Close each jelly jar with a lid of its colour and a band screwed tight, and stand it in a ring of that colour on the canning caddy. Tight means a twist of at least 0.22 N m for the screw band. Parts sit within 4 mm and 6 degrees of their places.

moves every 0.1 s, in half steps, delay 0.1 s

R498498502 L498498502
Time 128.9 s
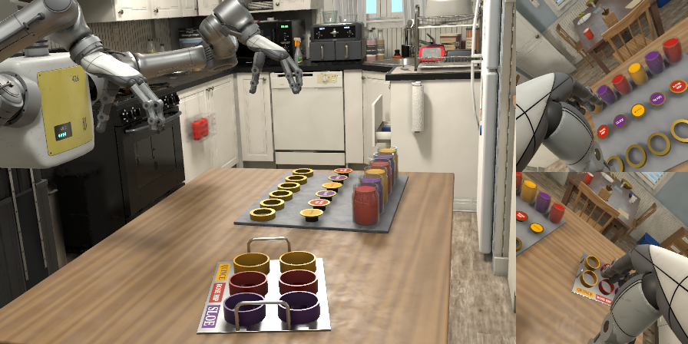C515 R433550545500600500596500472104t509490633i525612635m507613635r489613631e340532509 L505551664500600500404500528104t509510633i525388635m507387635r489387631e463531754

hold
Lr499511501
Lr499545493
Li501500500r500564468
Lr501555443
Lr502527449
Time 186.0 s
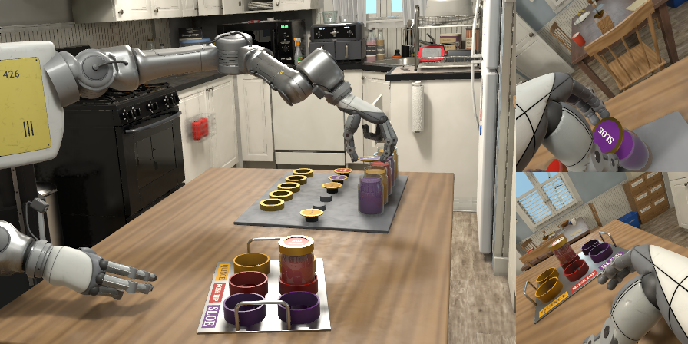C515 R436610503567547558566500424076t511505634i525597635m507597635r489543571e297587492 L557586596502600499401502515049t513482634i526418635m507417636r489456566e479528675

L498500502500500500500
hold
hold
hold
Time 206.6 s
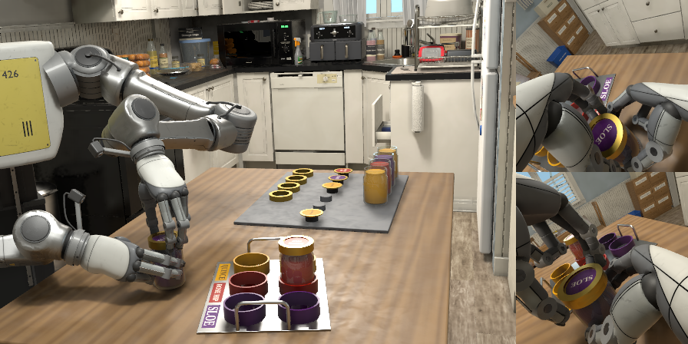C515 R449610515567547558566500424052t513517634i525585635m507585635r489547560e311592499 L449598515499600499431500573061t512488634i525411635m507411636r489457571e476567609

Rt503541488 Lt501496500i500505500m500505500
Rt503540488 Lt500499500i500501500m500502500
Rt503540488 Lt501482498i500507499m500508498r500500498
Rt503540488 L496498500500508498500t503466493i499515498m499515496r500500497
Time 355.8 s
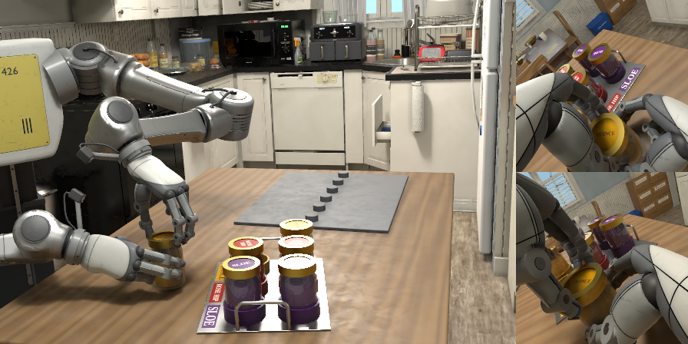C515 R449610515567547558566500425052t513517634i525585635m507586635r489547560e311592500 L450597515500600500413500550057t513486634i526414636m507413635r489456571e477556602

Rt503543486 Lt504458488i498520496m499519494
Rt503543486 L498498500500510500500t503464491i498518497m499517496r500500497
Rt502543486 L498498500500536500500t503466492i498519497m500518496r500500497
Rt502542486 L498498502500564500500t502470494i499516498m500515497r500500497e528472555
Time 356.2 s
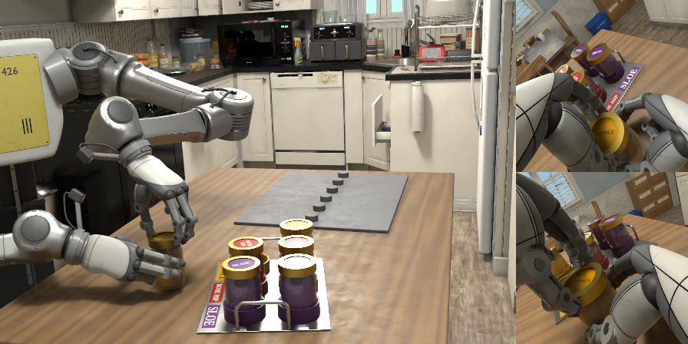C515 R449610514567547558566500424052t513517634i525585635m507586635r489547560e311592500 L450597515500600501420500560053t513483634i525414635m506415635r489456567e479555604

Rt502542486 L498498502500590500500t501476496i499513499m500512498r500499497
Rt502543486 L498498502498606502500t500483497i500509499m500509498r500499497
Rt502543486 L498498502498612502500t500488498i500507499m500506499r500499497
Rt502543486 L498500502498610502500t500490499i500505499m501505499r500499497e518436543
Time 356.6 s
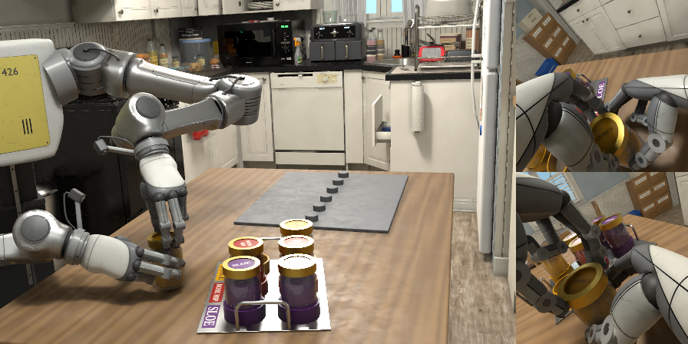C515 R449610515567547558566500424052t513517634i525585635m507586635r489547560e311592500 L450597515500600501471499596054t513484634i526415636m506414635r489455564e485546620

Rt502543486 L496500500500604502500t500489499
Rt502543486 L498498500500596502500t500483498i499508499m500508499r500499498e505428486
Rt502543486 L498498500498592502500t501475496i499511499m500511498r500499499
Rt502543486 L498498500498590502500t501473495i499512498m500512497
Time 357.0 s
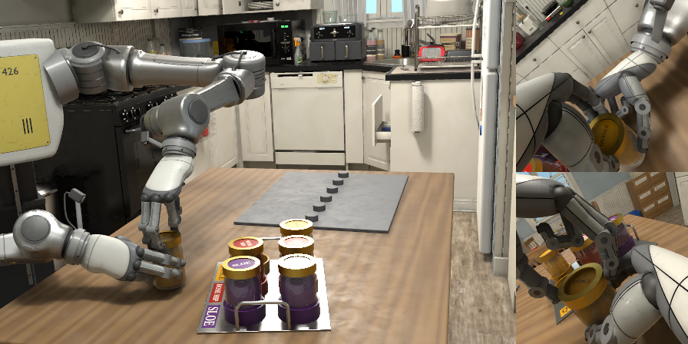C515 R449610515567547558565500424052t513517634i525585635m507586635r489547560e311592500 L450598515501600501544499590054t513485634i526415635m507415635r489454561e486531619

Rt502542486 L498498502500594500500t501474495
Rt502542486 L494498502502602500500t501476496i499512499m500511498
Rt502543486 L494498500502610502500t500478496i499511499
Rt502543486 L494498500502614502500t500479496m499510498
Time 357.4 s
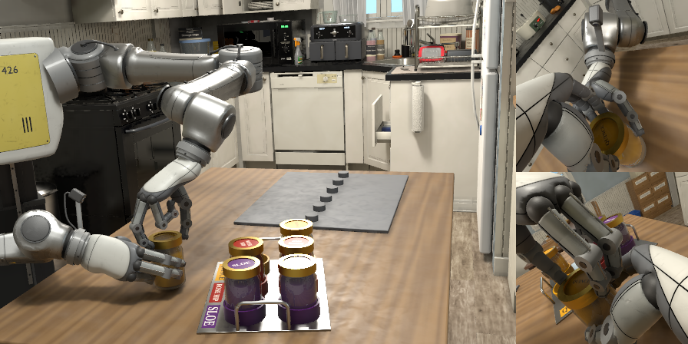C515 R449610515567547558565500424052t513517634i525585635m507586635r489547560e311592500 L450598515500600499596500527054t513484634i526415635m507415635r489454560e483534605

Rt502543486 L494498502502604500500t500488499i499506500m500506499e457514394
Rt502543486 L494498502502586498500t500499500i500501500m500501500
Rt502543486 L494498502502562498500t500501500i500499500m500499500
Rt502543486 L496498504502530498500
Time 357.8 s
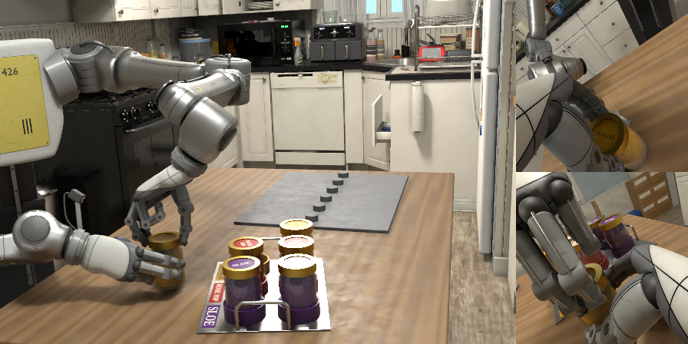C515 R449610514567547558565500424052t513517634i525585635m507586635r489547560e311592500 L449598515499600499595500469056t513486634i526415636m507414636r489454560e476536588

Rt502543486 L498498504502496498500i500499500m500499500
Rt502543486 L500498504502462498500t500499500i500498500m500498500
Rt502542486 L500498504502432500500t499503500i500495500m500495500e526496551
Rt502542486 L500498504500406500500t499506500i500493500m500493500r500502505
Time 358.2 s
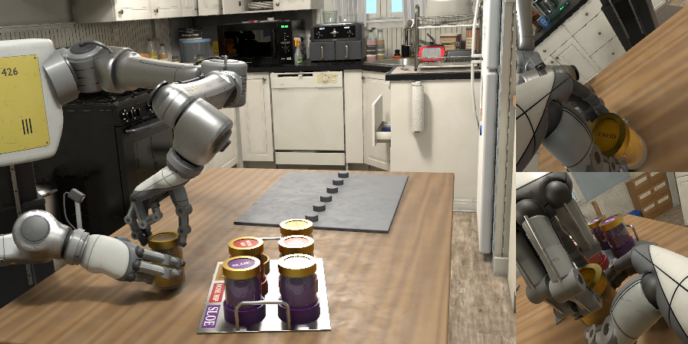C515 R449610515567547558566500425052t513517634i525585635m507586635r489547560e311592500 L449598515500600500598500480059t512487634i526413636m507413635r489454560e478536594

Rt502542487 L498498502500392500500t499507500i499495500r500503507
Rt502542487 L498498502498388500500t499503500i499497500r500503507e532480593
Rt502542487 L500498502498392500500r500501506
Rt502542487 L498496502498402500500t500499500
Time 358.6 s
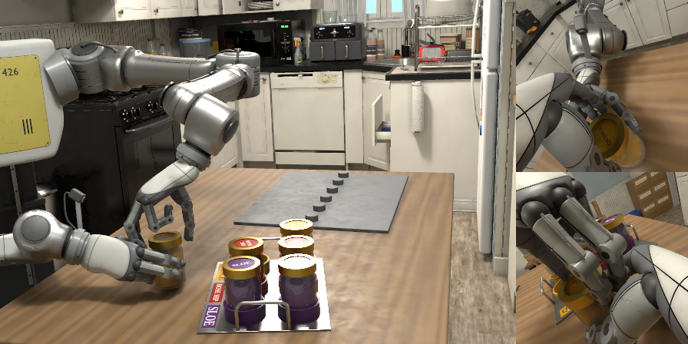C515 R449610515567547558566500425052t513517634i525585635m507586635r489547560e311592500 L450598515501600501583499555071t511493634i526407636m507407635r489457567e485531613

Rt502542487e502498498 L494498502498410500500t500499500r500499503e510498548
Rt502542487 L492498502498412500500e504554542
Rt502542487 L494498502496406500500e497590528
Rt502542487 L498498502496398500500
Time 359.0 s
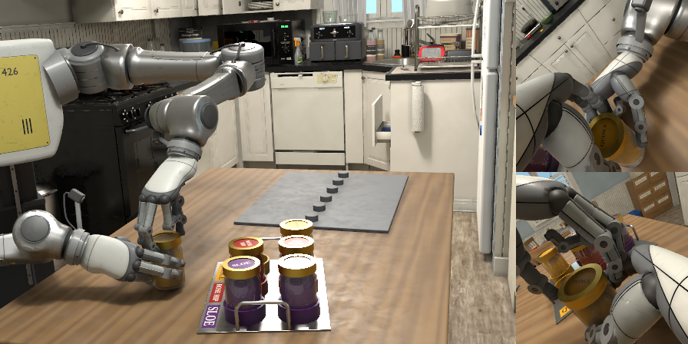C515 R449610515567547558566500424052t513517634i525585635m507586635r489547560e311592500 L449598515500600502530498595070t512492634i525406636m507407635r489456571e486539622

Rt502542487i499478496 L496498500496392498500
Rt502542487 L496496498498388498500
Rt502542487 L496496498498386498500e471552423
Rt502542487i498479496 L496496500500396498500t501497500i500503500m500504500e470532415
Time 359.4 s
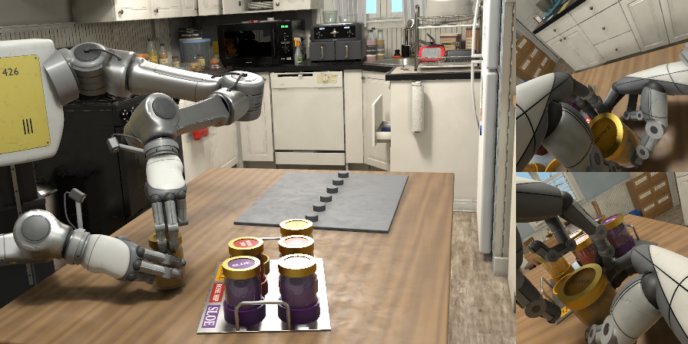C515 R449610515567547558566500424052t513517634i526585635m507586635r489547560e311592500 L450598515498600501452499588070t512492634i525407636m507406635r489456571e482552613

Rt502542487 L496496500500416496500t501493500i500506500m500505500
Rt502541487m499480494 L498496500500444496500t502490500i500509500m500505500e476514443
Rt502541487 L498496500500472496500t501496500i500504500m500505500
Rt502541487 L498496502t500501500i500504500m500505500
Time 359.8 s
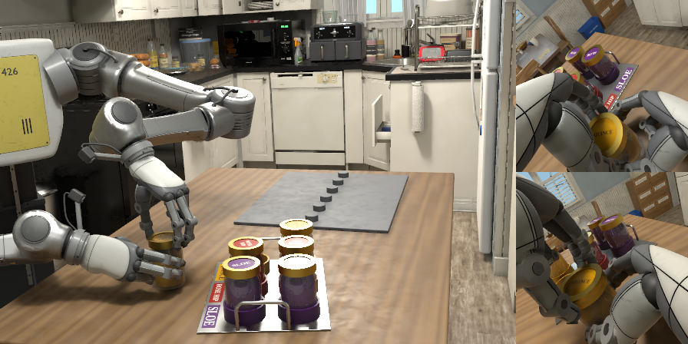C515 R449610515567547558566500424052t513517634i526585635m507586635r489547560e311592500 L450598515499600500414499551058t513486634i526413636m507411636r489456571e478555602

Rt502541487 Lt500493499m500504499
Rt502541487 Lt502475496i499511498m500510497r500500497
Rt502541487 L496498500500516500500t504460490i498518497m500516495
Rt502541487 L496498500500542500500t504458488i498521496m499518495r500500497
